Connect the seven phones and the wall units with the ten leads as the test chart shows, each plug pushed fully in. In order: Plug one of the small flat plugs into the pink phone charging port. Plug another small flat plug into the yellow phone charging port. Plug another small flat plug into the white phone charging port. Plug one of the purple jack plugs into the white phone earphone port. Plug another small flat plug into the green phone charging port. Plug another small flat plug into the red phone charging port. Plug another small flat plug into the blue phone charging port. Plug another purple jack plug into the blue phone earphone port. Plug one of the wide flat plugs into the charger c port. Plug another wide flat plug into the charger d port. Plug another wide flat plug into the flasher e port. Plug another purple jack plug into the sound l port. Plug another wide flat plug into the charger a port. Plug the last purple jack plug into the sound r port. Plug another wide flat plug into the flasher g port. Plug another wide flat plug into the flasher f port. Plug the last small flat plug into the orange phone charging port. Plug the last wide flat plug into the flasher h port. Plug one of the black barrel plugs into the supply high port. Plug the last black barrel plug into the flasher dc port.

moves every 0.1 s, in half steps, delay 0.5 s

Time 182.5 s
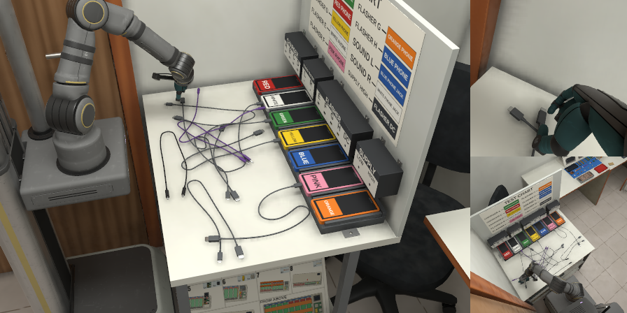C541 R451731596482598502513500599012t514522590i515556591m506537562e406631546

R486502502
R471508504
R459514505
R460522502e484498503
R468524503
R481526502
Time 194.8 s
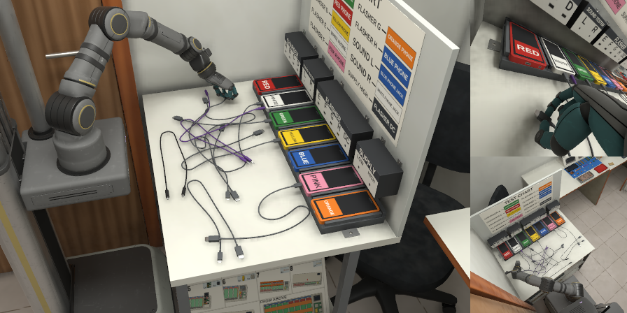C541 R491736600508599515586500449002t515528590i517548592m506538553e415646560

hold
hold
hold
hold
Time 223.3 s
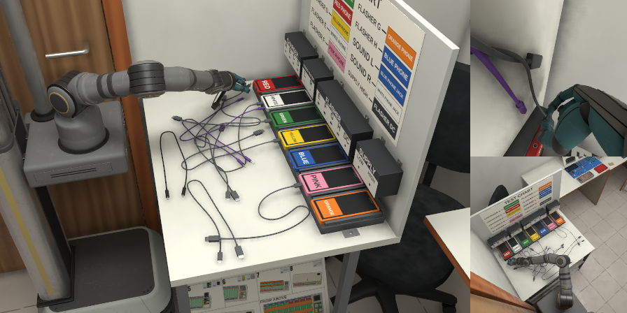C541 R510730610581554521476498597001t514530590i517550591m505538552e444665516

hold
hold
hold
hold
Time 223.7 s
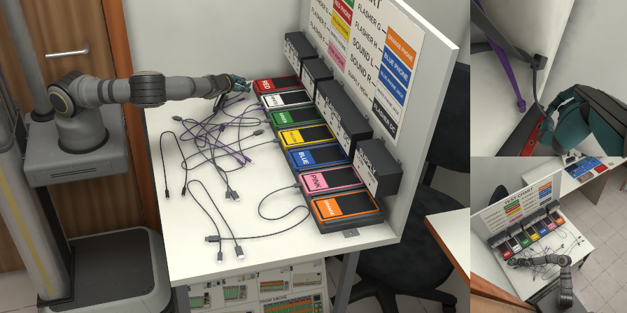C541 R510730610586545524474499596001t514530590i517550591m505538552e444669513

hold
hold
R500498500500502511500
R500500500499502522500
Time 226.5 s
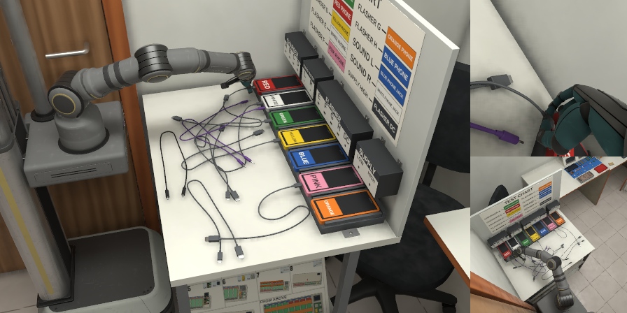C541 R511732610528595513488490599001t514530590i517549591m505538552e446662534

R503500497524500505500i500493496
R503500497529500507500t501508496i500492495
R503500497529500507500t502510495i501490494
R503500497524500505500t502512494i502489493
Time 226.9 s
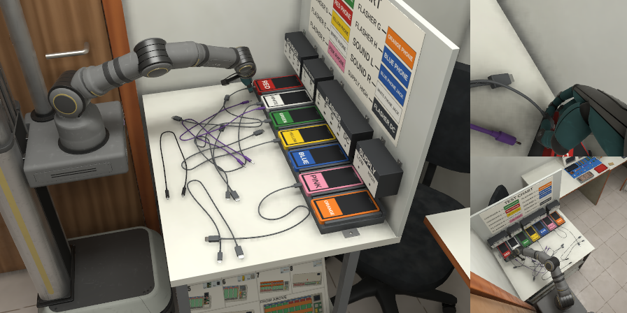C541 R511732610530595503488501599001t514530590i517549591m505538552e445659538

R503500497510500502500t502513493i503487492
R504500498495500498500t502514493i503486491
R503498501485500496500i503485490
R504498500485500496500
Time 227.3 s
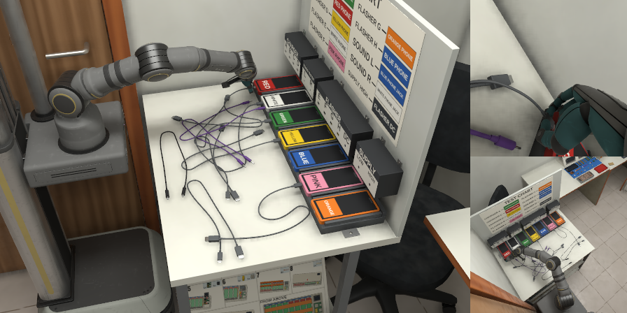C541 R511732610528595513488490599001t514530590i515549591m505538552e446662534

R504498498488502498500
hold
R502498499497500499500
hold
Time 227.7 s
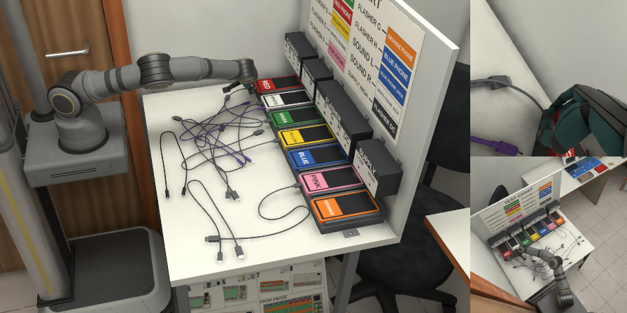C541 R512733610527594519488484598000t515531589i515549591m505538552e447664532

hold
hold
hold
Rt501518490i503482487
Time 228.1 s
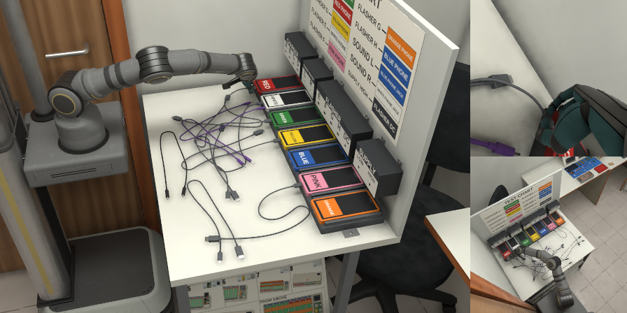C541 R512732610528595513488490599000t516531589i516549591m505538552e446663534

R503498501t501519489i503481486
Rt501519488
R506498499i504480485
R508498499
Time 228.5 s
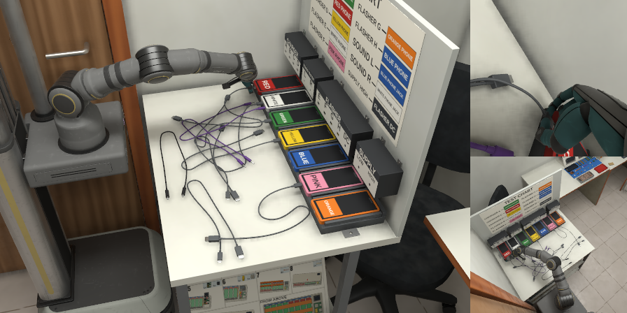C541 R512732610528595513488490599000t516531589i516549591m505538552e446663534

R510498498
R513498499
hold
R512500497
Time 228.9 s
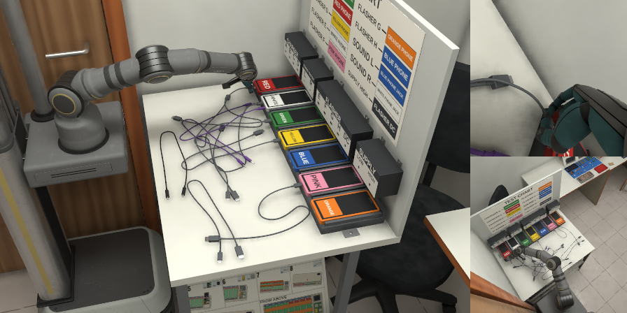C541 R512732610528595513488490599000t516531589i516549591m505538552e446663534

hold
hold
hold
R511498495
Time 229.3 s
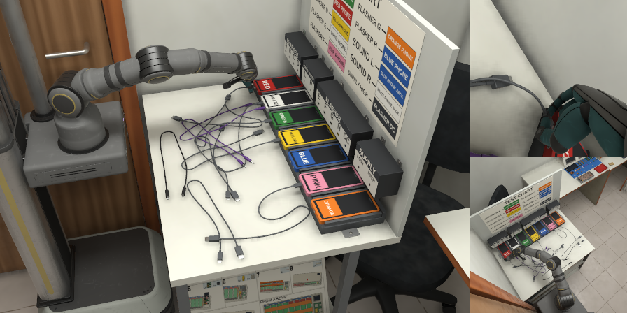C541 R512732610528595513487490599000t517532589i516549591m505538552e447663534

R510498493t499518490
hold
hold
R513498494
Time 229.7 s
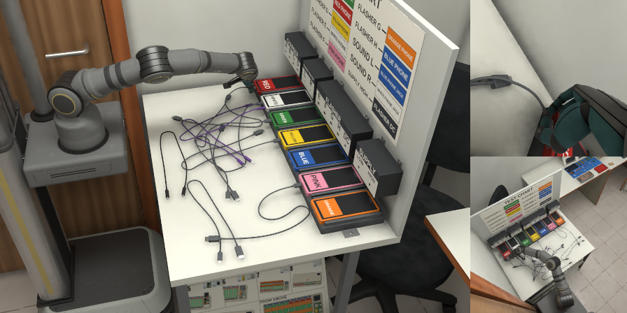C541 R512732610528595513487490599000t517532588i515549591m505538552e447663535

hold
hold
hold
hold
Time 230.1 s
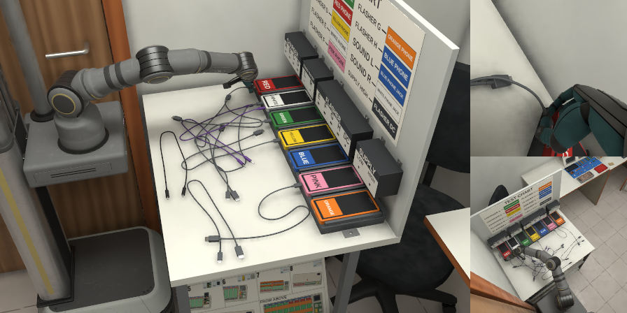C541 R512732610528595513487490599000t517532589i515550591m505538552e447663534

R506500498t499513493i503483489
R502500499t499505498i501493497
R500500500t500499500i499500500
Rt500499500i500501500
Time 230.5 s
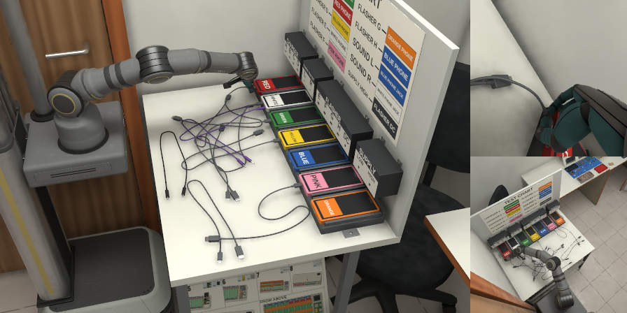C541 R512732610528595513487490599000t517532589i515550591m505538552e447663534

R497500499t500499500i500502500
R490502498t499498500i500502500
R484502498t500497501i500503500
R481500497t500497499i500503499
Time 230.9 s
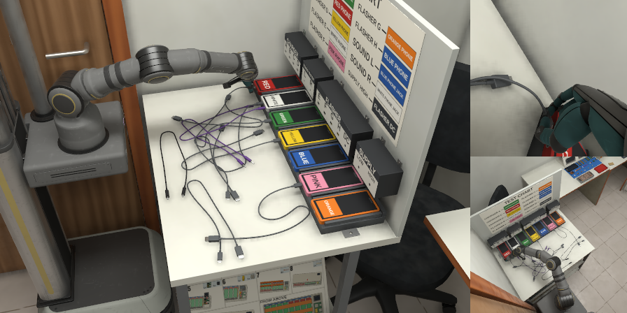C541 R512732610528595513487490599000t517531589i516550592m505538552e446663534

R486482497t500498500m500499502
R490462498t498498500m500499505
R495446498t498498501i499500500m500499507
R497444497t498498501m500499506
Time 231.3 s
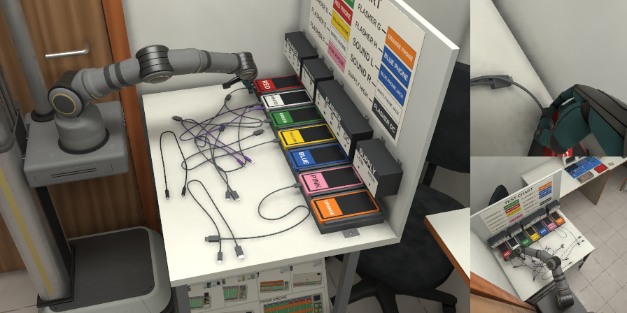C541 R512732610528595513488490599004t517529590i515553592m505538552e446662534

R499460498m500500505
R499480498
hold
Rm500500501
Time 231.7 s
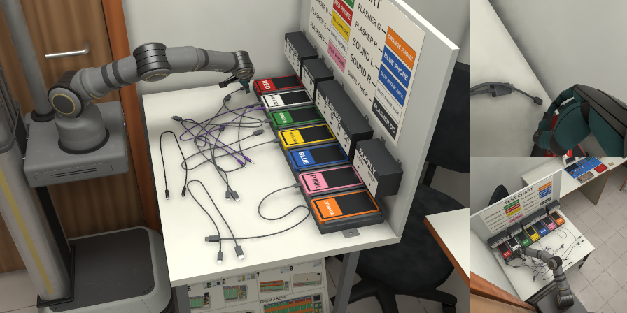C541 R509729610528595513488490599008t516526590i515555591m505537556e444658532

hold
hold
hold
hold
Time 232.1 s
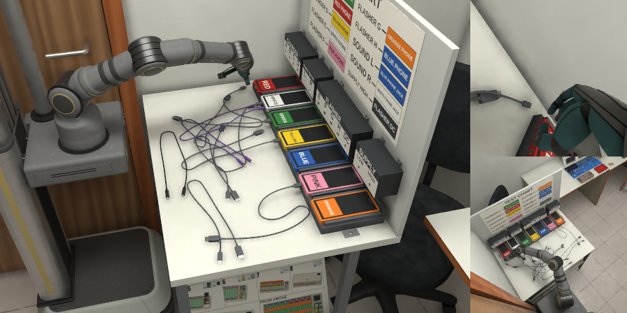C541 R509723610528595513488490599009t515524590i514555591m505537561e443656532

hold
hold
hold
hold
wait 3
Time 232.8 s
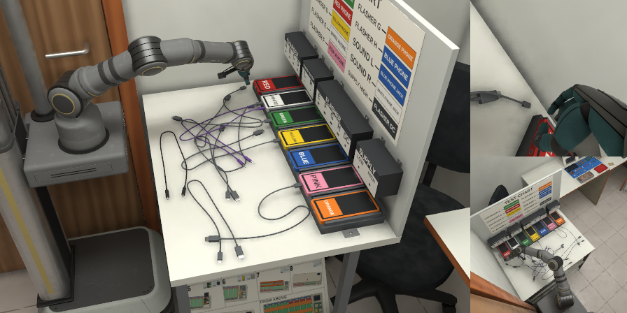C541 R509723610528595513488490599009t515524590i514555591m505536562e443656532

hold
hold
hold
hold
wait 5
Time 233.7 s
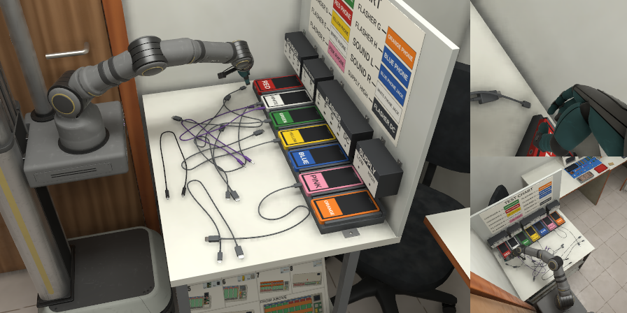C541 R509723610528595513488490599009t515524590i514555591m505536562e443656532

hold
hold
hold
hold
hold
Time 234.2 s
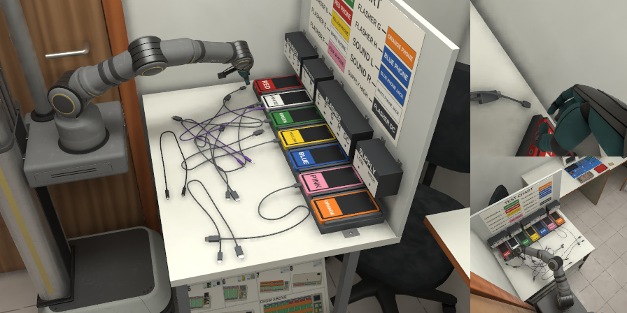C541 R509723610528595513488490599009t515524590i514555591m505536562e443656532

hold
hold
hold
hold
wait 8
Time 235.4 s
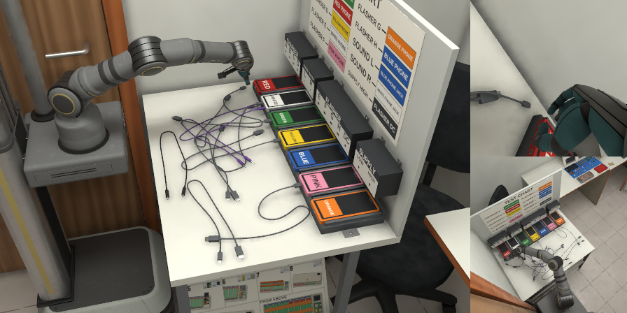C541 R509723610528595513488490599009t515524590i514555591m505536562e443656532

hold
hold
hold
hold
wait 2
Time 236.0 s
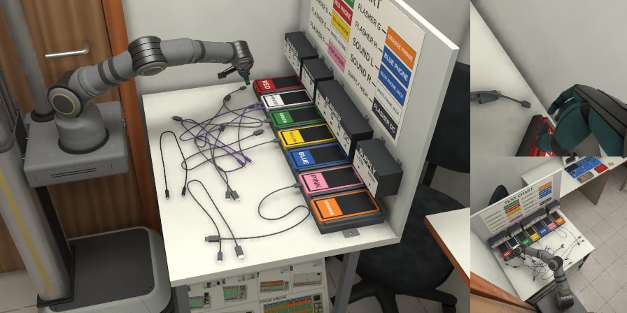C541 R509723610528595513488490599009t515524590i514555591m505536562e443656532

hold
hold
hold
hold
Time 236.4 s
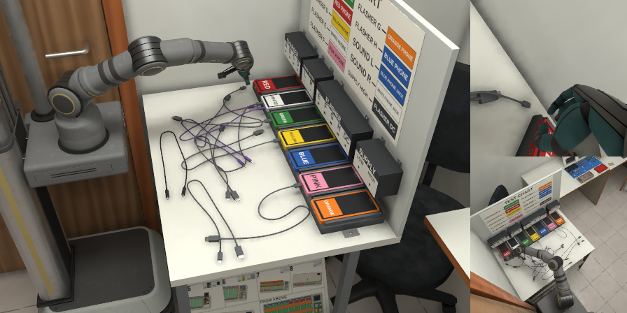C541 R509723610528595513488490599009t515524590i514555591m505536562e443656532

hold
hold
hold
hold
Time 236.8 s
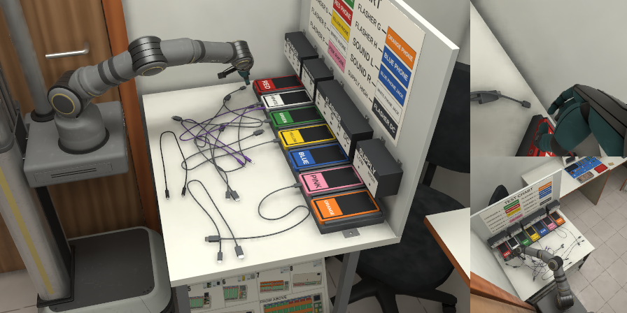C541 R509723610528595513488490599009t515524590i514555591m505536562e443656532

hold
hold
hold
hold
hold
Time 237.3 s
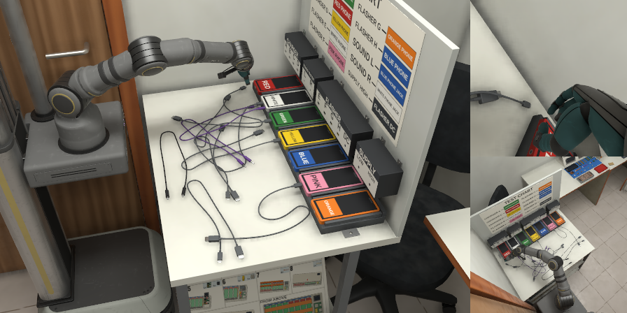C541 R509723610528595513488490599009t515524590i514555591m505536562e443656532

hold
hold
hold
hold
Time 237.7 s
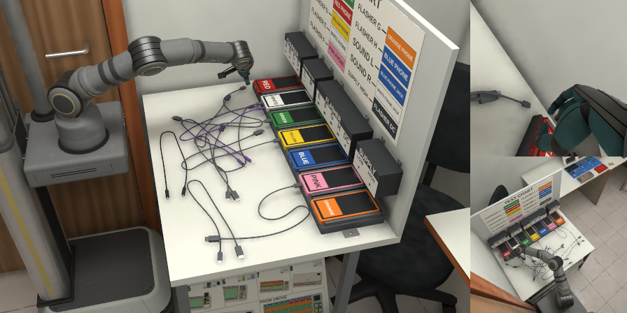C541 R509723610528595513488490599009t515524590i514555591m505536562e443656532

hold
hold
hold
hold
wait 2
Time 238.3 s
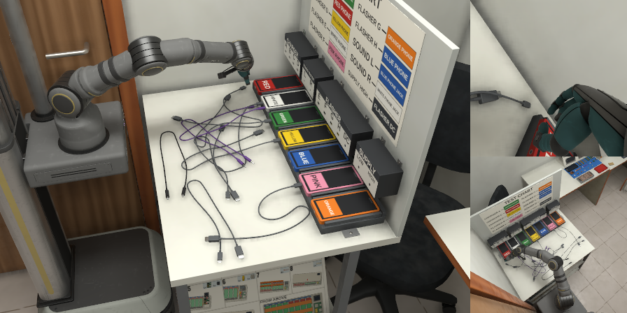C541 R509723610528595513488490599009t515524590i514555591m505536562e443656532

hold
hold
hold
hold
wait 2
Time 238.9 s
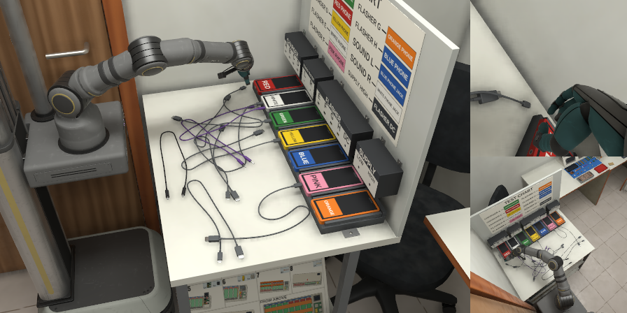C541 R509723610528595513488490599009t515524590i514555591m505536562e443656532

hold
hold
hold
hold
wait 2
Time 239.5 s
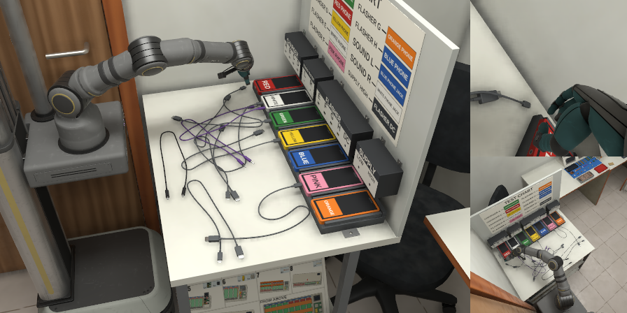C541 R509723610528595513488490599009t515524590i514555591m505536562e443656532

R488488497t500498500i500502500
R476480495500498500500
R476476499499488498500
R485480506497476497500
R495484518495460493500
R498488525494450492500
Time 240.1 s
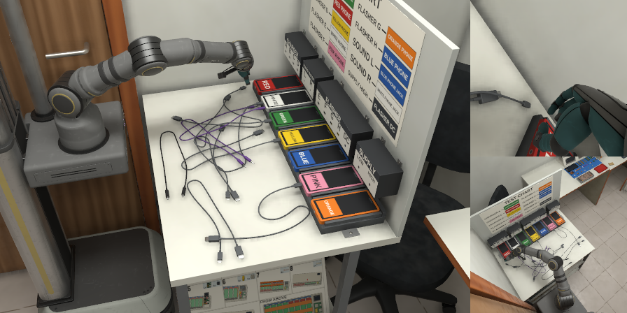C541 R509723610528595513488490599009t515524590i514555591m505536562e443656532

R497498529496444491500
R498510531496442491500
R498530531497442488500
R498548531497444488500
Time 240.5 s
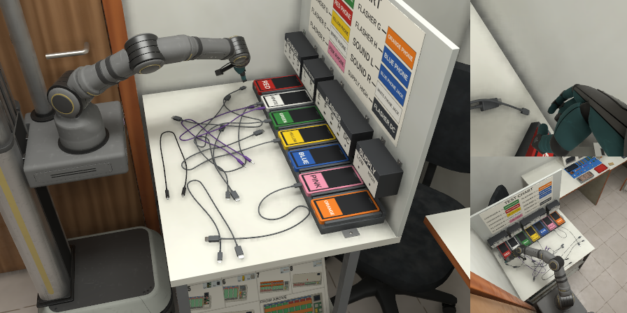C541 R505719611528595515476492597012t515522590i514557591m505537562e442654532

R498560525499460492500
R497560519498478496500
R498542510
hold
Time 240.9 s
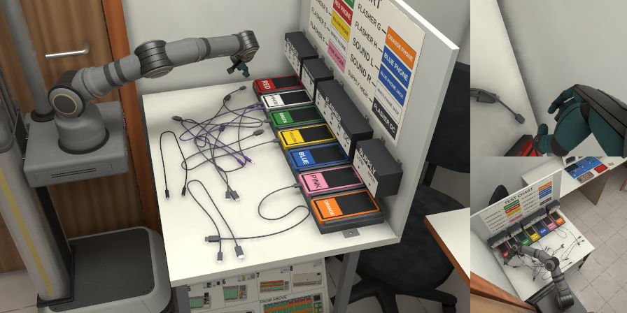C541 R505719616528594521448496585012t515522590i514557591m505537562e446661537

hold
R500500500
hold
hold
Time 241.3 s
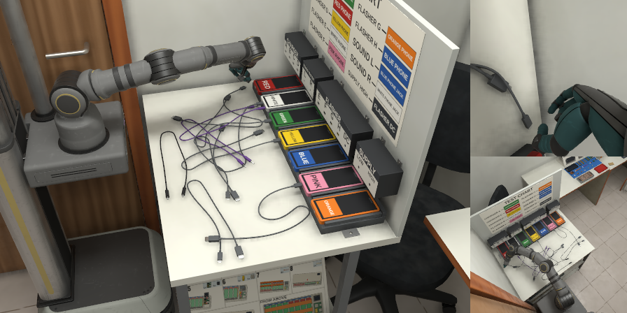C541 R504729620526593526430500571012t515522590i514557591m505537562e449672547

hold
R503510501
R505524502
R506534504500498500500
R503536503
R503534501
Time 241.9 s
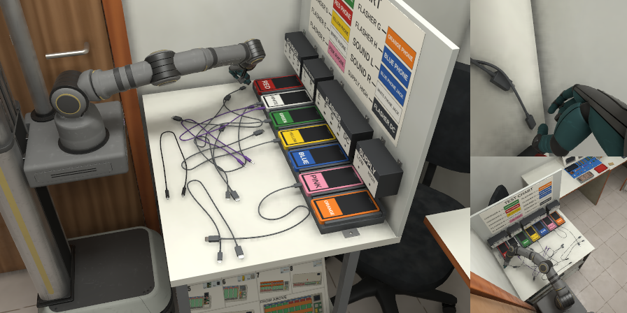C541 R504730621526593526430500571012t515522590i514557591m505537562e449674548

R500528500
R500518500
hold
hold
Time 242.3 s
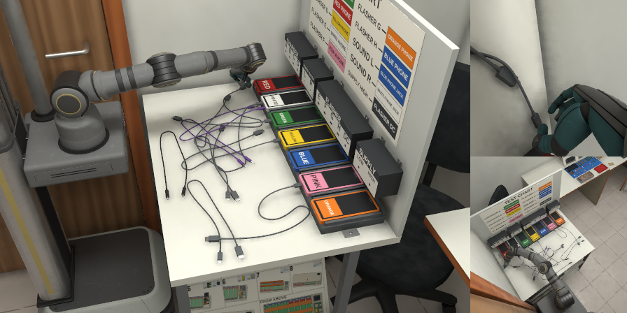C541 R505735621526593526429500571012t515522590i514557591m505537562e449676549

Rt500499501i500500501
hold
Rt500504501i500496501
Rt500505500
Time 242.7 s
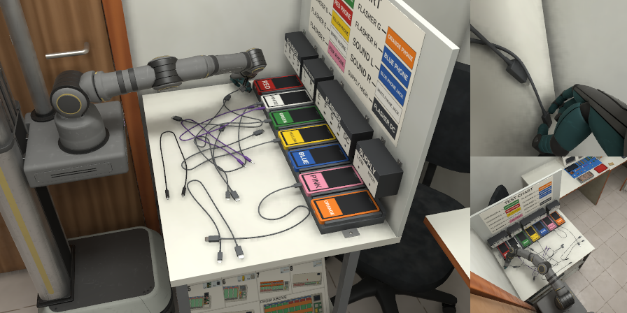C541 R505739621526593527429500571012t515522590i514557591m505537562e449680551

Ri500495500
Ri500495500
hold
Rt500501500i500496500
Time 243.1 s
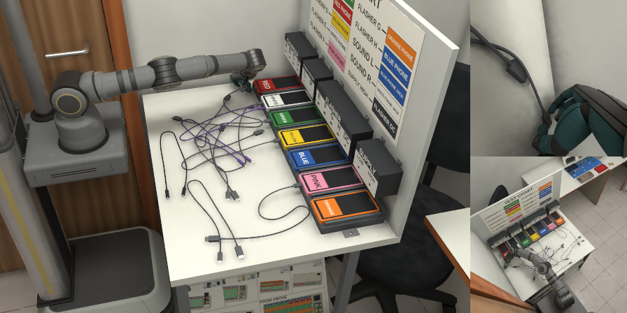C541 R505739622526593527429500571011t514523591i514556591m505537562e449680551

Rt500502500i500496500
Rt500498500i500500501
Rt501503498i501496498m500500499
Rt501509495i502491495m500500497
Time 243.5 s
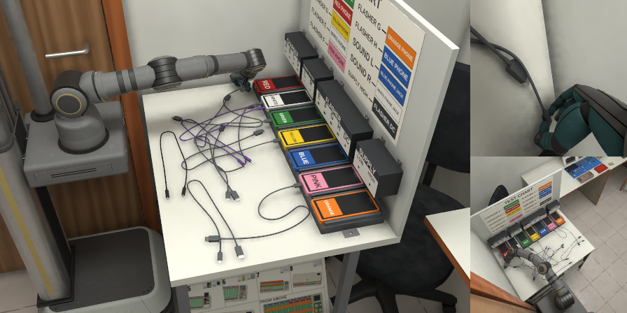C541 R505739622526593527429500571004t515527590i515551591m505537562e449680551

Rt502515492i503486492
Ri502487493m500500497
Rt502515492i503486492m500500497
Ri503485492
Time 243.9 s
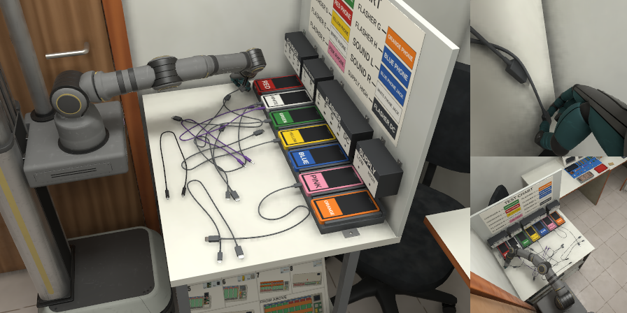C541 R505739622526593527429500571004t514527590i515550591m505537562e449680551

R501500497t502516492m500500497
R501494497
R501488497
R501478497t501515492i503486491m500500498
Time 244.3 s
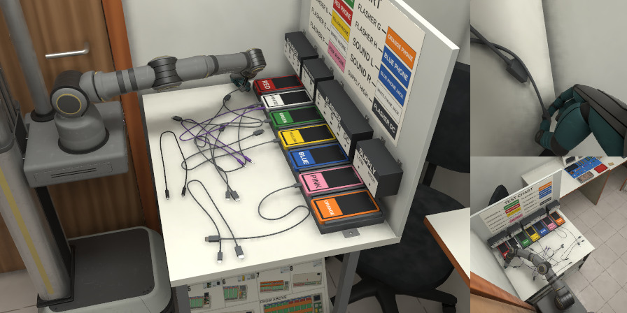C541 R505739622526593527429500571002t515528590i516549591m505537558e449680551

R500466500t501511495i502490494
R500458500t500507497i501493496m500501498
R500458500
hold
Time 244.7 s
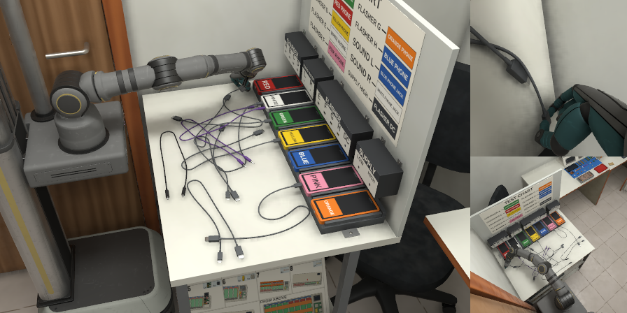C541 R505739621526593526429500571002t515528590i515548592m505537555e449680551

R499486498
hold
hold
hold
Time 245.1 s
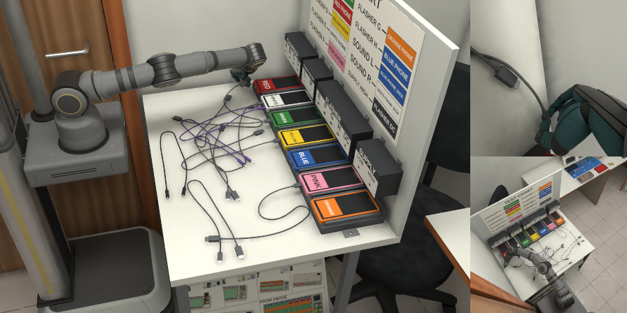C541 R505732621526593526429500571002t515528590i515548592m505537553e449676550

hold
hold
R484492489504510498500
R469486478506522498500
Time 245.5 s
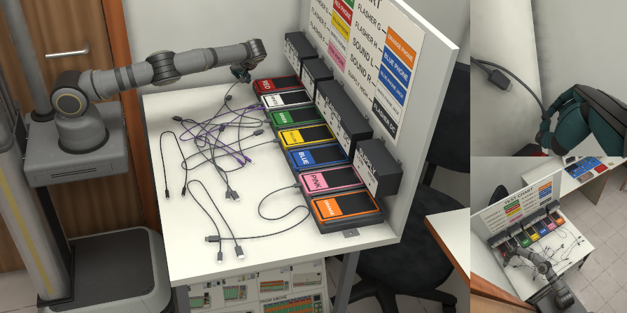C541 R505730621526593526429500571002t514528590i515548592m505538553e449675550

R457480462508536494500
R458482453510544493500t501509496i502491495
R472488451510548493500t501510495i502490494
R489498455510548493500t502512494i503489493
R514510466509548492500t502513493i503487492
R534520477509546492500t502515491i503486490
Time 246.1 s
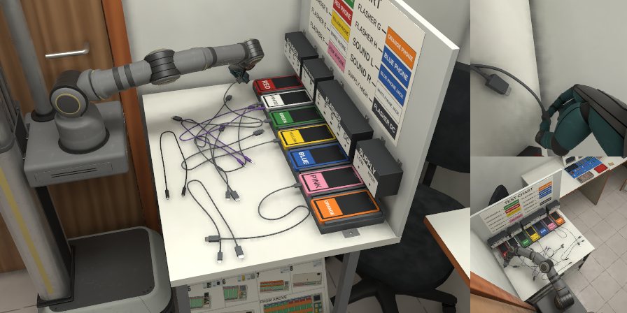C541 R503729620528592526433499574002t514528590i515548592m505538553e449670544

R545524489506534493500t502514492i503487491
R544526496t501512494i502489493
R531516502t501511494
R515508500500502500500t501506497i500493496
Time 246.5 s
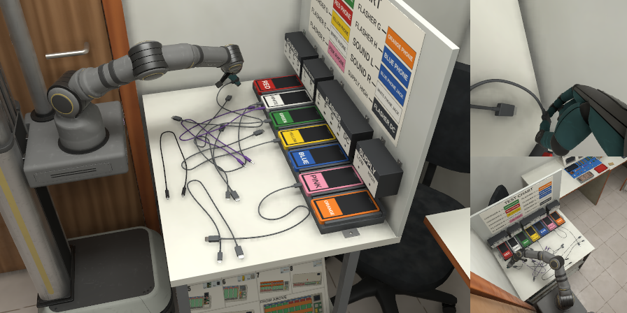C541 R499727612540589522456497590002t514528590i515548592m505538553e443656528

hold
hold
hold
hold
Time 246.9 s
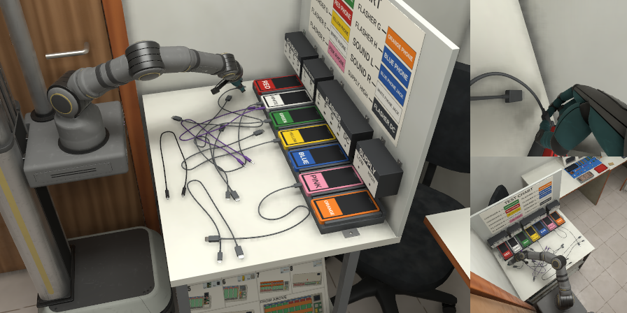C541 R505731609547587516476495597002t515528590i517548592m505538553e442656527

hold
hold
hold
hold
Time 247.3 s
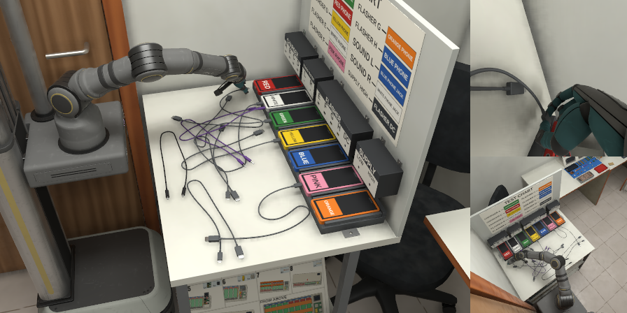C541 R507732609547587516477495597002t515528590i517548592m505538553e443658527

hold
hold
hold
hold
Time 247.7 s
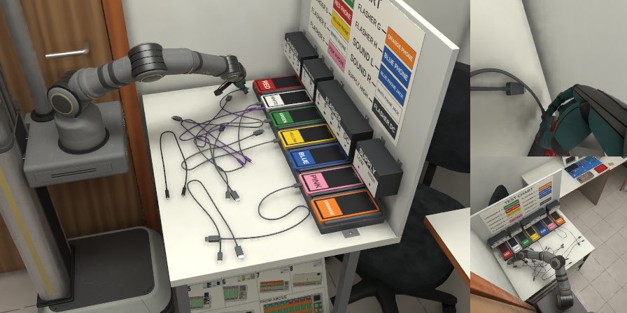C541 R507732609547587516477495597003t515528590i516548592m505538553e443658527

hold
hold
hold
hold
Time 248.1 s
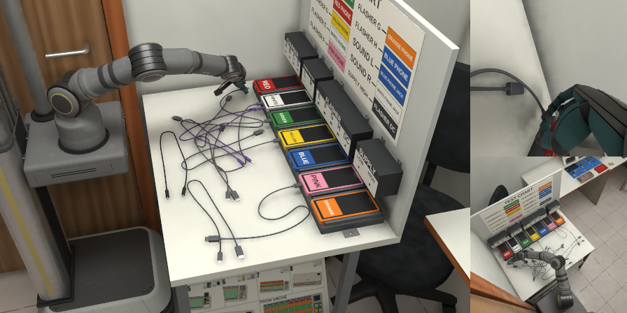C541 R507732610547587516477495597003t515528590i516548592m505538553e443658527

hold
hold
hold
hold
